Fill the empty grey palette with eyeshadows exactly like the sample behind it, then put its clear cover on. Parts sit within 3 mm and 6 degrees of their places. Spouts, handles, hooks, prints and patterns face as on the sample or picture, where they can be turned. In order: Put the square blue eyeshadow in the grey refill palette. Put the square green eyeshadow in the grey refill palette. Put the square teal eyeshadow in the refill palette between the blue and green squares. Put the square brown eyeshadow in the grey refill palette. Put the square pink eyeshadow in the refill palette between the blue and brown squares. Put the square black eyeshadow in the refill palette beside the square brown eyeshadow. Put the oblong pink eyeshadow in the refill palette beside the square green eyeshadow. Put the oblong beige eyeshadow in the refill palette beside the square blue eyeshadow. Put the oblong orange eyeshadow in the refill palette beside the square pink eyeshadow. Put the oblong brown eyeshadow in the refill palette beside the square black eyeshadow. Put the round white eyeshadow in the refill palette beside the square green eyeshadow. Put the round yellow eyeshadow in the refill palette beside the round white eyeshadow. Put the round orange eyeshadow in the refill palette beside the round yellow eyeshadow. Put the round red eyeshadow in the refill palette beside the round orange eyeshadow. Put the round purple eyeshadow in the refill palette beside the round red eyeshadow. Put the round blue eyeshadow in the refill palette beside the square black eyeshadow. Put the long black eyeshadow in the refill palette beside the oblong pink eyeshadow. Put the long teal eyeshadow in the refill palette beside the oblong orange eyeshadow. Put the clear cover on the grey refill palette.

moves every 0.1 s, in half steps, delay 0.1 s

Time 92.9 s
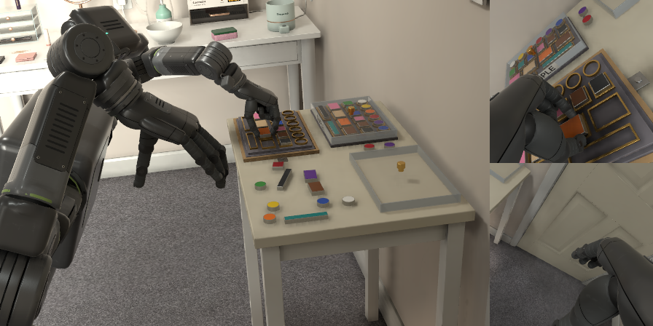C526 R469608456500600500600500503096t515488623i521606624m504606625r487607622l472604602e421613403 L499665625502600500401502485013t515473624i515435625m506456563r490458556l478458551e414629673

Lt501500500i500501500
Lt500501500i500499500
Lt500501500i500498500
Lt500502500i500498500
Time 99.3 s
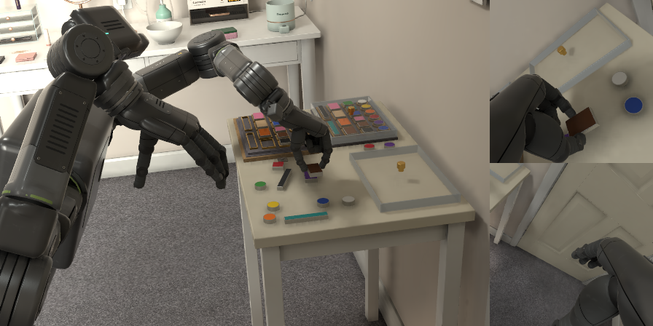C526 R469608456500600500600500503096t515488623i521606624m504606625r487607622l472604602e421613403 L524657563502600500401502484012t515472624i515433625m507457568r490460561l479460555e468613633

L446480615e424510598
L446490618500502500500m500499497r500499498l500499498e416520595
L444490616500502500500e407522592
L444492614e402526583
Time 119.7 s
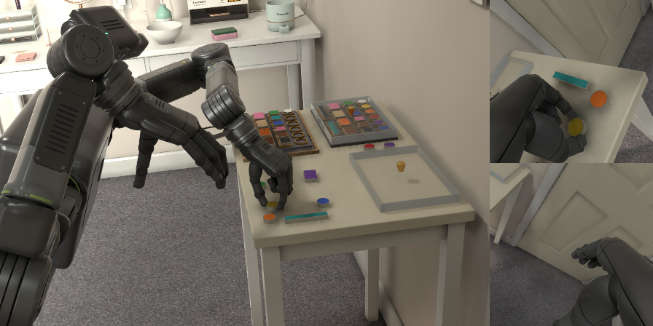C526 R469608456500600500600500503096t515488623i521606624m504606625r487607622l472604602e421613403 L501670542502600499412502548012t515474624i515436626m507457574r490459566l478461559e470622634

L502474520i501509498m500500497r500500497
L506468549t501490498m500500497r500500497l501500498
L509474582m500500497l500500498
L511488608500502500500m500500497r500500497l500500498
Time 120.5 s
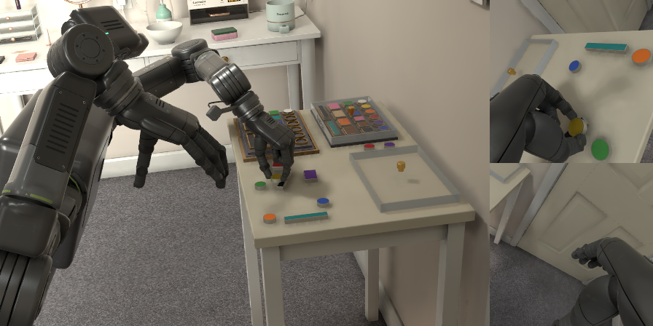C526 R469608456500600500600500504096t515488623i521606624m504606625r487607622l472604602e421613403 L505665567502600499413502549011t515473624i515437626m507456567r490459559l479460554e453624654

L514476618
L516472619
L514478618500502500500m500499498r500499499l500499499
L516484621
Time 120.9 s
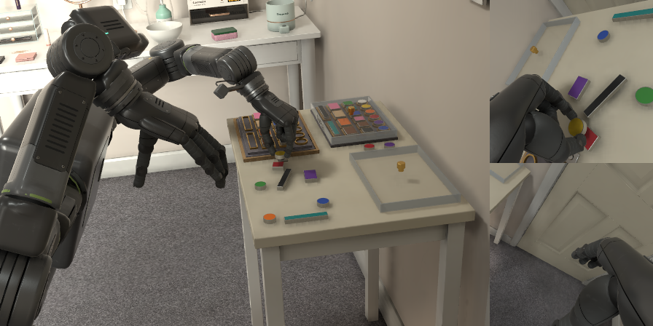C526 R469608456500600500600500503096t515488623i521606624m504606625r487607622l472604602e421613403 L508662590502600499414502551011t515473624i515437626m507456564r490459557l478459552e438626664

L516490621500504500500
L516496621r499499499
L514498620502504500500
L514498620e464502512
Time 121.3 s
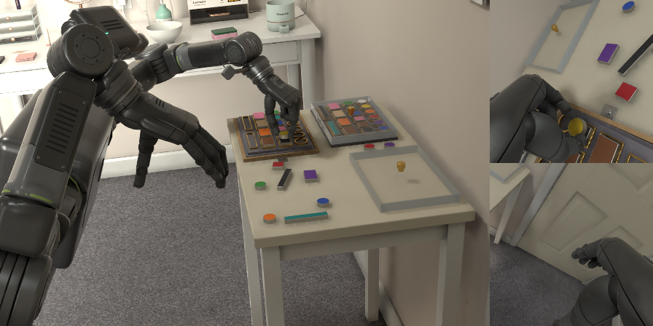C526 R469608456500600500600500503096t515488623i521606624m504606625r487607622l472604602e421613403 L511660613502600498415502552012t515473624i515437626m507455562r490458556l478458551e427629669

L516496621
L516498619500502498500
L515500614500504500500
L511506596
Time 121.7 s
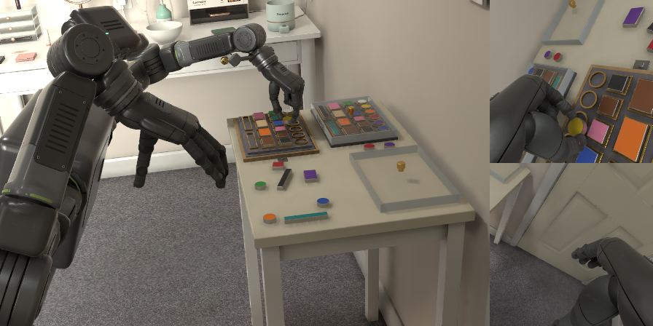C526 R469608456500600500600500503096t515488623i521606624m504606625r487607622l472604602e421613403 L515660636502600499415502553012t515473624i515437626m507455562r490457556l478458551e422630671

L508512569
L504516539
hold
hold
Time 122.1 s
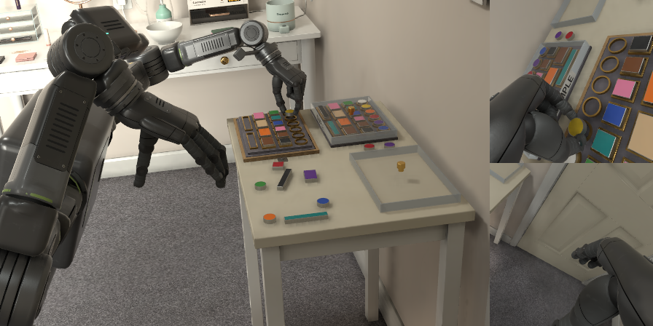C526 R469608457500600500600500503096t515488623i521606624m504606625r487607622l472604602e421613403 L517662651501600498416502555012t515473624i515437626m507455562r490457556l478458551e422631671

hold
hold
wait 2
L498496496
hold
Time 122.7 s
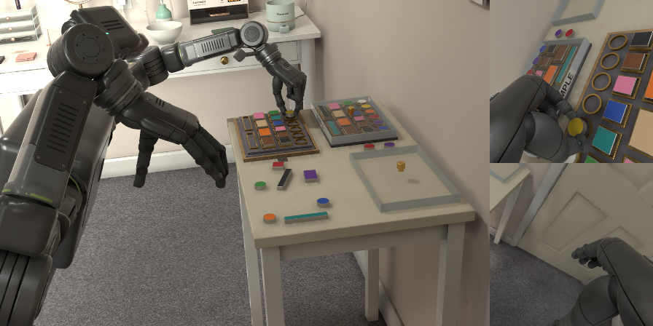C526 R469608457500600500600500503096t515488623i521606624m504606625r487607622l472604602e421613403 L517663652501600499416502555012t515473624i515437626m507455562r490457556l478458551e422631671

hold
hold
L498500500
L500504500500500498500
L498508500
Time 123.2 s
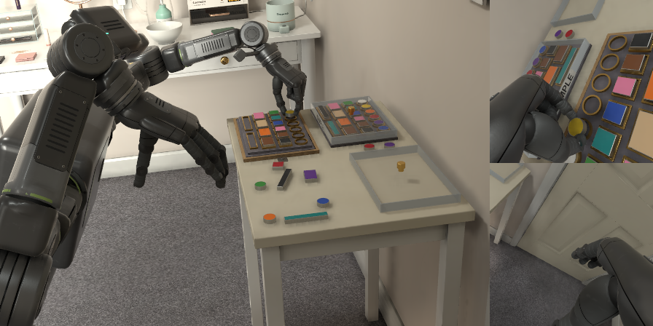C526 R469608457500600500600500503096t515488623i521606624m504606625r487607622l472604602e421613403 L517663651501600499416502555012t515473624i515437626m507455562r490457556l478458551e422631671

L498508500
L498506500
hold
hold
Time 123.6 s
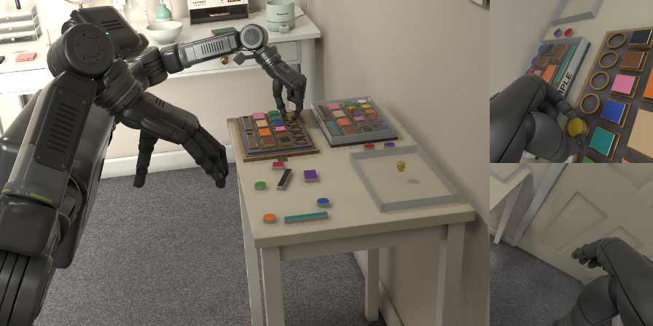C526 R469608457500600500600500503096t515488623i521606624m504606625r487607622l472604602e421613403 L517664651502600499416502555012t515473624i515437626m507455562r490457556l478458551e421631671

hold
Lt501493499i501507498
Lt500498499i500503499
Lt500501500i500499500
Lt500501500i500499500
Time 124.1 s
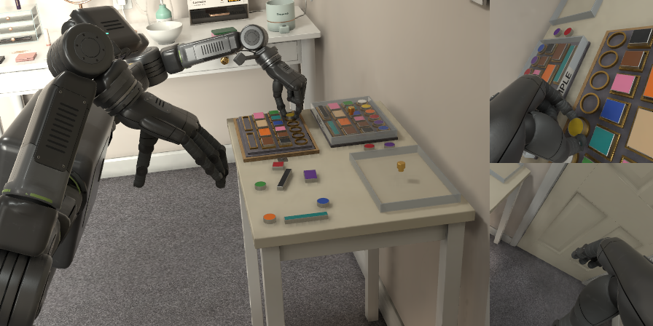C526 R469608457500600500600500503096t515488623i521606624m504606625r487607622l472604602e421613403 L517665651502600499416502555012t515473625i515437626m507455562r490457556l478458551e421631671

Lt500501500i500498500
Lt500502500i500498500
Lt500504500i500494500m500500502r500501501l500501501
Lt500503500m500501506r500501504l500500503
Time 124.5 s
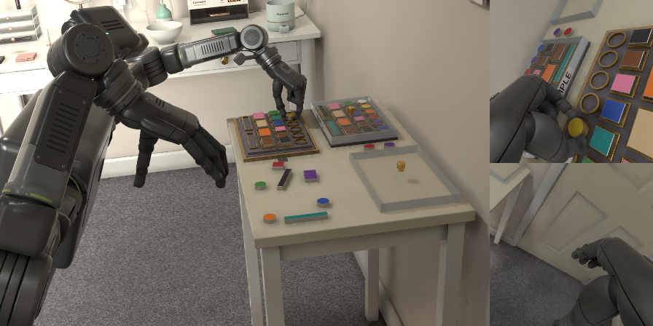C526 R469608457500600500600500503096t515488623i521606624m504606625r487607622l472604602e421613403 L517665651502600499416502555015t515475624i515434626m507455562r490457556l478458551e421631671

Lt501500500i500497500l500501504
Li500500499m499500506r500501507
Lt500498500m499500506l501502504
Lt500499500m500500502r500501505
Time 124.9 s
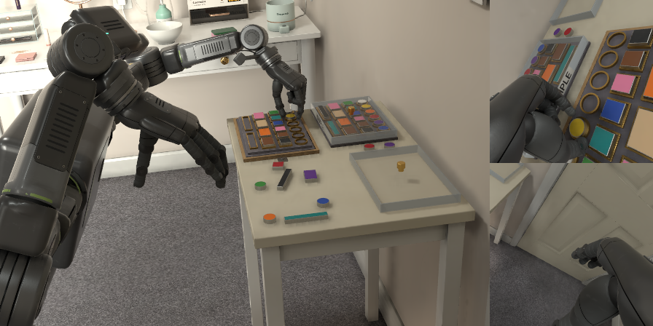C526 R469608457500600500600500503096t515488623i521606624m504606625r487607622l472604602e421613403 L517665651502600499416502555019t515477624i515430626m507456569r490459561l478459555e421631671

Lm500500502r500500502l501501503
Lm500500502r500500501
Lr500500501l500500502
Lm500500502
L498494500
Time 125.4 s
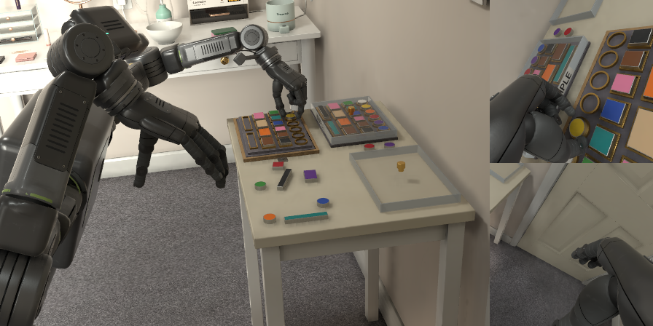C526 R469608457500600500600500503096t515488623i521606624m504606625r487607622l472604602e421613403 L517665651502600499416502555018t515476624i515430625m506457573r490460566l478461559e421631671

L498488500
L497478490
L495468475500502500500
L492468447
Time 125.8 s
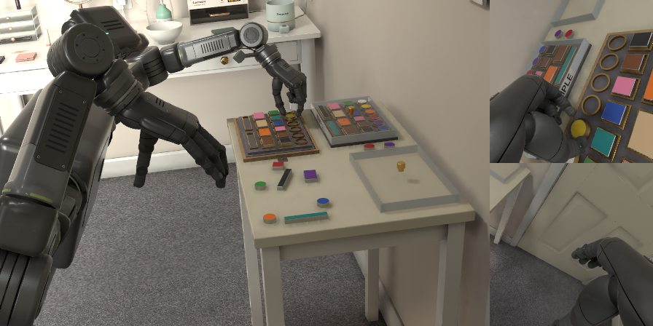C526 R469608457500600500600500503096t515488623i521606624m504606625r487607622l472604602e421613403 L517662650502600499416502555018t515476624i515430625m506457574r490460566l478461560e421631671

L488480416500504500500e504490498
L483492389500506500500e504490498
L480496381500506500500
L480498377500506500500
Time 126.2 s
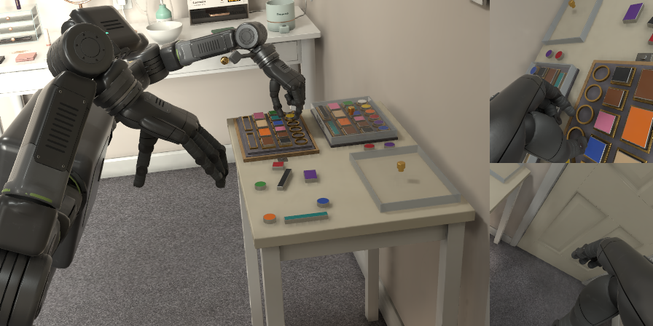C526 R469608457500600500600500503096t515488623i521606624m504606625r487607622l472604602e421613403 L514659634502600499418502557018t515476624i515430625m506457574r490460566l478461560e422629671

L482498379
L480500377500506500500
L480498379
L482498379498506500500e551484478
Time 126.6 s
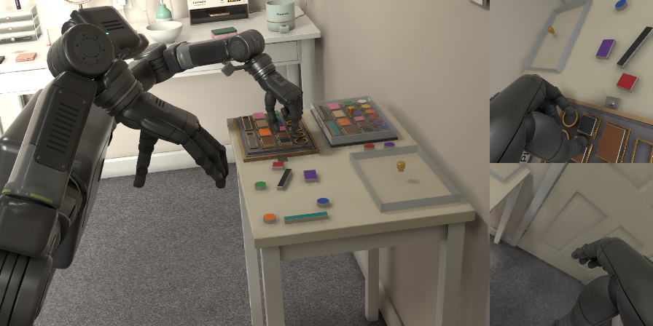C526 R469608456500600500600500503096t515488623i521606624m504606625r487607622l472604602e421613403 L511659611502600499420502560018t515476624i515430625m506457574r490460566l478461560e427629669

L482498377498506500500
L482498379
L480500377500506500500
L480498379e574480452
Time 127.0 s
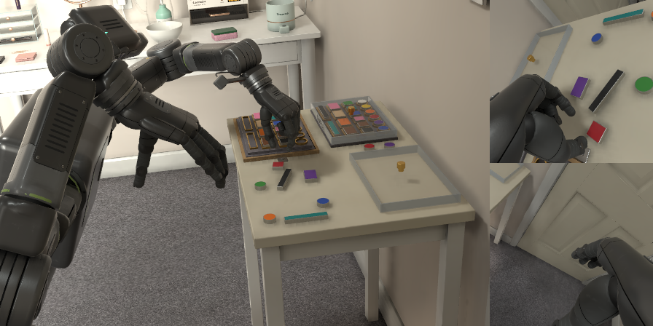C526 R469608456500600500600500503096t515488623i521606624m504606625r487607622l472604602e421613403 L508659588502600499422502562018t515476624i515430625m506457574r490460566l478461560e438626664

L480498379500506500500e575476446
L480498379500506500500e576476438
L482498379498506500500e577478426
L482498381498504500500e574480422
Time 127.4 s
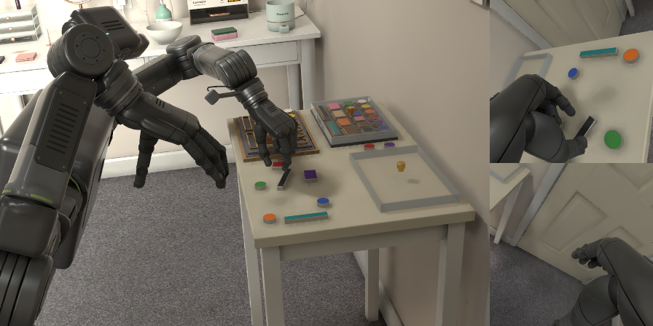C526 R469608456500600500600500503096t515488623i521606624m504606625r487607622l472604602e421613403 L504659564502600499424502565018t515476624i515430625m506457574r490460566l478461560e452622654

L482500381498504500500e571478414
L481500383500506500500
L481502387
L483514407500504500500
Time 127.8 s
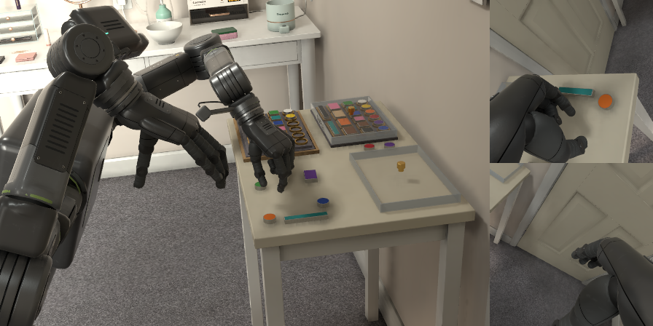C526 R469608456500600500600500503096t515488623i521606624m504606625r487607622l472604602e421613403 L501660541501600499427501568018t515476624i515430625m506457574r490460566l478461560e466617638

L489526438
L493528471
L497516492
hold
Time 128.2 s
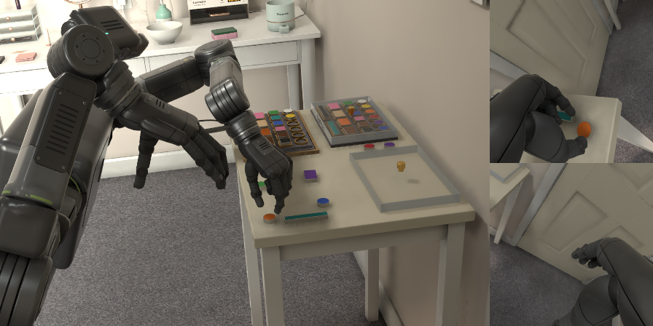C526 R469608456500600500600500503096t515488623i521606624m504606625r487607622l472604602e421613403 L499664530501600499427501569018t515476624i515430625m506457574r490460566l478461560e473618626

hold
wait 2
L500498504
L499498506
hold
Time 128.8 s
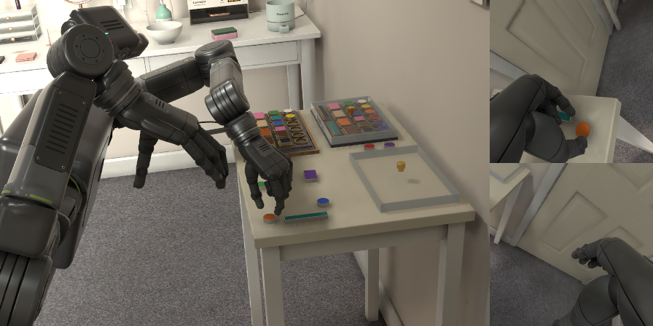C526 R469608456500600500600500503096t515488623i521606624m504606625r487607622l472604602e421613403 L499665530501600499427502569018t515476624i515430625m506457574r490460566l478461560e473619626

hold
hold
L498510502
L496522502498502500500
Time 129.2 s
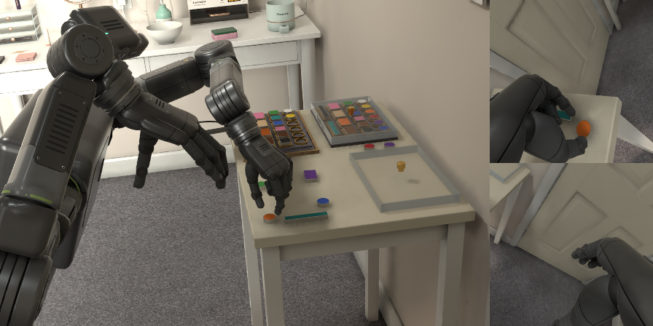C526 R469608456500600500600500503096t515488623i521606624m504606625r487607622l472604602e421613403 L499665530501600499427502569018t515476624i515430625m506457574r490460566l478461560e473619627

L496528502
L498522502
L498514500
hold
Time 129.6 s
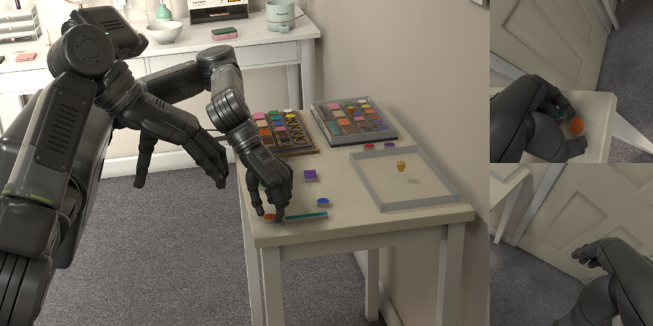C526 R469608456500600500600500503096t515488623i521606624m504606625r487607622l472604602e421613403 L499670530501600498428502569018t515476624i515430625m506457574r490460566l478461560e473622627

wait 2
Lt501497500i500502500
Lt501495500i500504500
hold
Lt501494500i500504500
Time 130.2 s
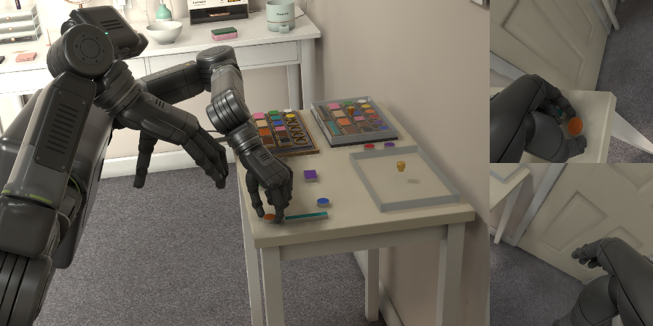C526 R469608456500600500600500503096t515488623i521606624m504606625r487607622l472604602e421613403 L499670530501600498428502569015t515475625i515432625m506457574r490460566l478461560e473622627

Lt500495500i500504500
Lt500494500i500504500
Lt500496499i500502499
Lt501492497i501506498m500500498r500500498l501500498
L500496502t501490497i501508498m500500497r500500497e500494500
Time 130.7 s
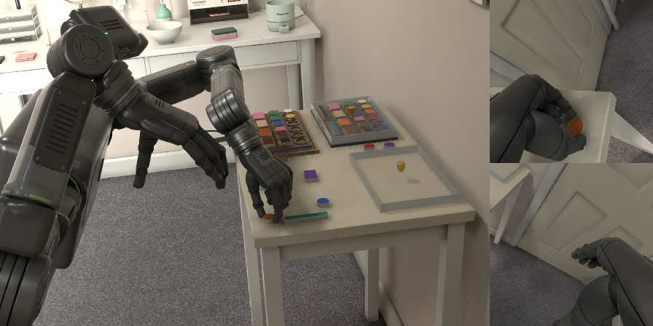C526 R469608456500600500600500503096t515488623i521606624m504606625r487607622l472604602e421613403 L499670530501600498428502569012t515472625i515434625m506457574r490460566l478461560e473622627

L500476502500498498500m500500497l501499497e498480500
L499450506i501508498m500500497r500500497e494470503
L503428529500496498500m500500497r500500497l501500497e481466522
L507424557500496500500m500500497r500500497l500500498e469470545
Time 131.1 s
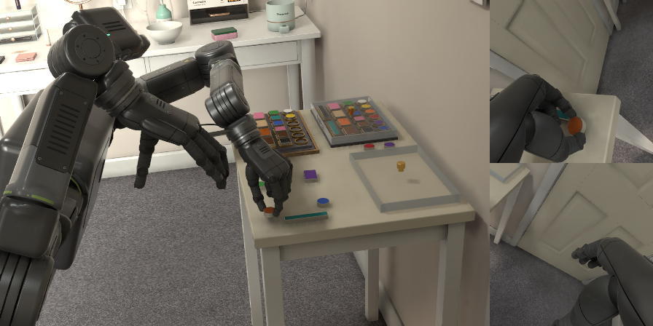C526 R469608456500600500600500503096t515488623i521606624m504606625r487607622l472604602e421613403 L499664530502600499427502569010t515471624i515435625m507457570r490460563l479460556e473619627

L514444590500494500500e455488571
L515474611m500500497r500499497l500500498e446508586
L518494621500496500500e437520591
L520498623500494500500e434524585
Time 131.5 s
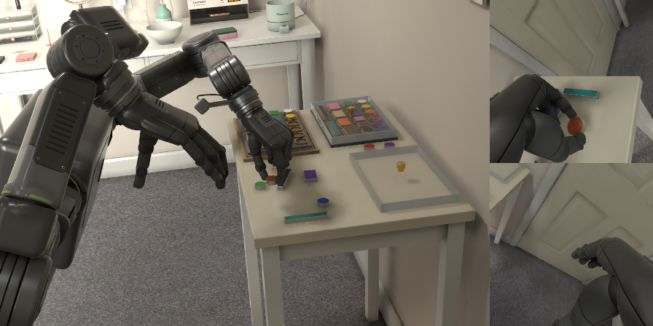C526 R469608456500600500600500503096t515488623i521606624m504606625r487607622l472604602e421613403 L502656548502600499425503566010t515471624i515435625m507456567r490459559l479460554e465616639

L518496623500494500500m500500497r500499498l500499498e431524576
L518500623500494502500e430522568
L518498621
L520498623500496500500m500499499r500499498l500499499
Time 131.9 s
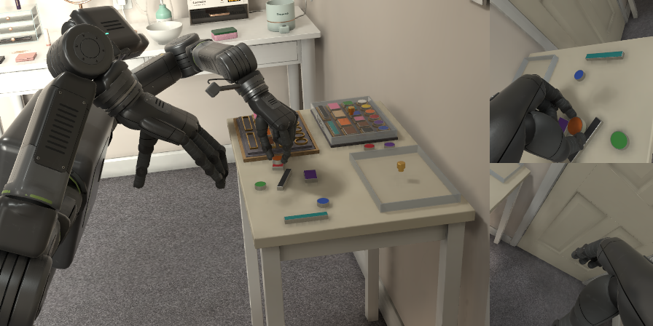C526 R469608456500600500600500503096t515488623i521606624m504606625r487607622l472604602e421613403 L506656571502600498423502563010t515471624i515435625m507456564r490458557l478459552e452621654

L518498623500494500500
L518498623502494500500
L518498621502494500500
L520498621
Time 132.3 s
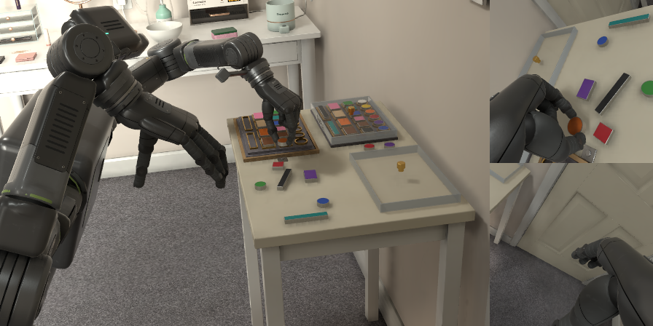C526 R469608456500600500600500503096t515488623i521606624m504606625r487607622l472604602e421613403 L510656594502600498421502561011t515471624i515435625m507456563r490457556l478458551e438625664

L518498621500494500500e453508521
L518500621500494500500e458504517
L518496621500494500500
L518500619502494500500
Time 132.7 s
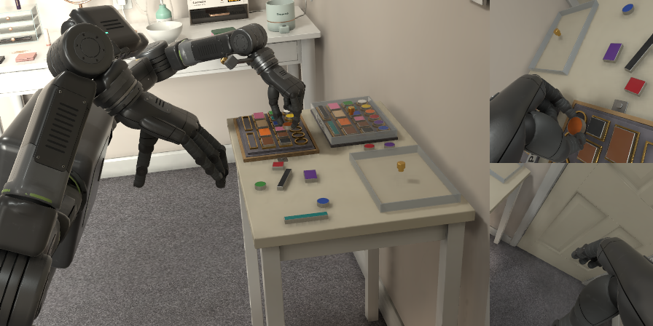C526 R469608456500600500600500504096t515488623i521606624m504606625r487607622l472604602e421613403 L514656617502600498419502558011t515471624i515435625m507456563r490457556l478458551e429627669

L519504615
L516516607502496500500
L511528576
L504538539500498500500
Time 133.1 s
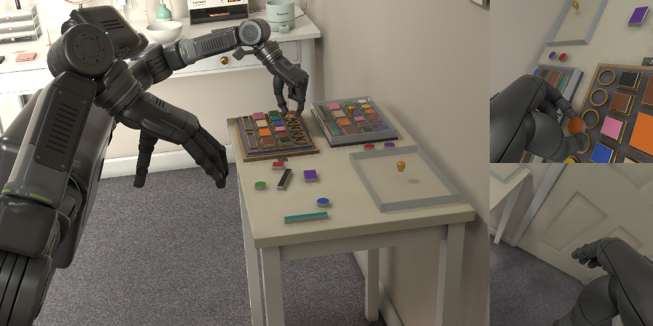C526 R469608457500600500600500503096t515488623i521606624m504606625r487607622l472604602e421613403 L517658639501600499417502556011t515471624i515435625m507456563r490457556l478458551e425629670

L501528510
hold
hold
hold
hold
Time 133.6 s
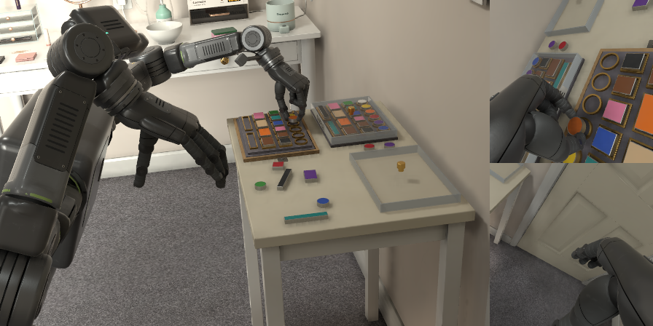C526 R469608457500600500600500503096t515488623i521606624m504606625r487607622l472604602e421613403 L518663642501600499417502555011t515471624i515435625m507456563r490457556l478458551e424631670

hold
L498496498
hold
hold
L498498498
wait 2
L496500500500498498500
L494504499
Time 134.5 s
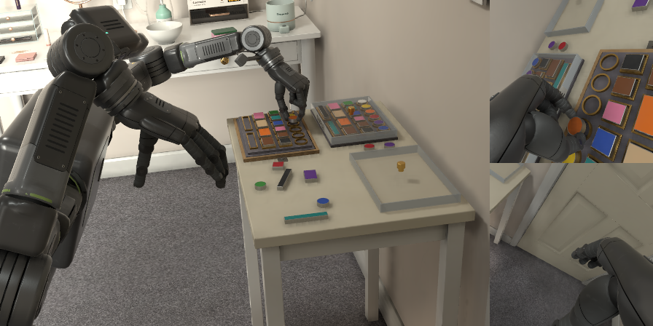C526 R469608457500600500600500503096t515488623i521606624m504606625r487607622l472604602e421613403 L518663642501600499417502555011t515471624i515435625m507456563r490457556l478458551e424631670

L494508499
L498508500
hold
L498500500
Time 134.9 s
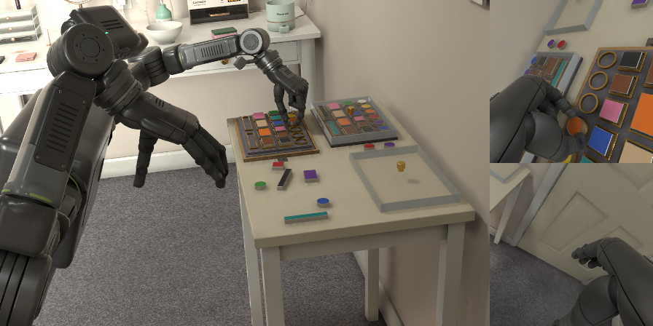C526 R469608457500600500600500503096t515488623i521606624m504606625r487607622l472604602e421613403 L517664642502600499416502554011t515471624i515435625m507456563r490457556l478458551e423631671

hold
L498498500
hold
Lt500496499i500504499
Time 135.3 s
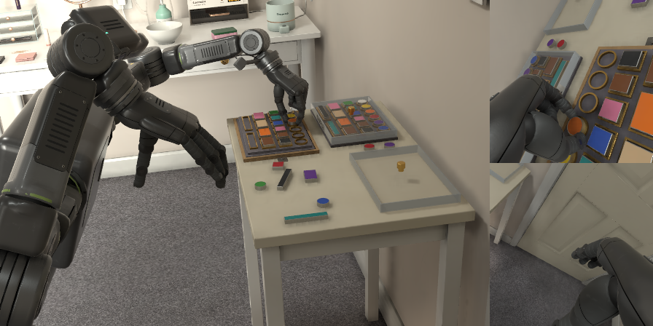C526 R469608457500600500600500503096t515488623i521606624m504606625r487607622l472604602e421613403 L517665642502600499416502554011t515471624i515435625m507456563r490457556l478458551e422631671

Lt499500500i500501500
Lt500501500i500499500
Lt500502500i500498500
Lt500502500i500498500
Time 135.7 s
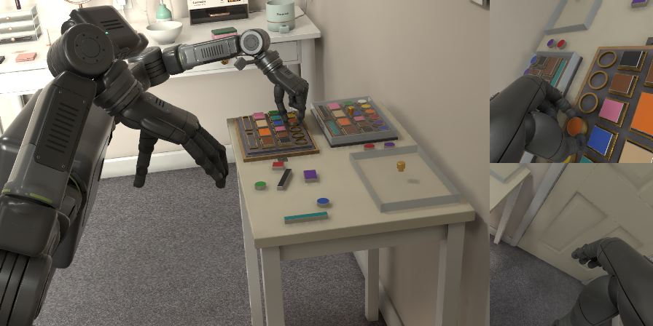C526 R469608457500600500600500503096t515488623i521606624m504606625r487607622l472604602e421613403 L517665642502600499416502554013t515473624i515433625m507456563r490457556l478458551e423631671

Lt500502500i500498500
Lt500502500m500501503r500501502l500501501
Lm500500506r500502506l501503503
Lm500502507r500501505l501502505
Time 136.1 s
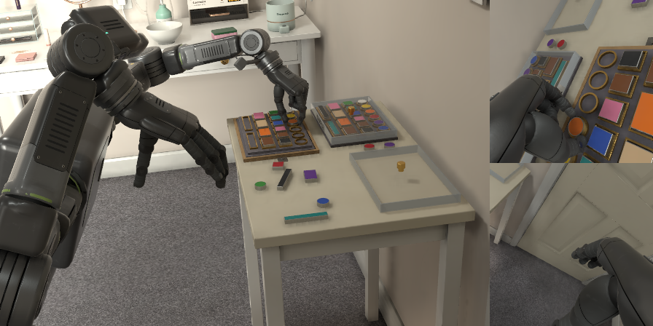C526 R469608457500600500600500503096t515488623i521606624m504606625r487607622l472604602e421613403 L517665642502600499416502554016t514475624i515431625m507456565r490458557l478459551e423631671

Lm500500506r500501503
Lm500500502r500500502
Lm500500502r500500502l500500502
Lm500500501r500500502
L498496500r500500502l500500502
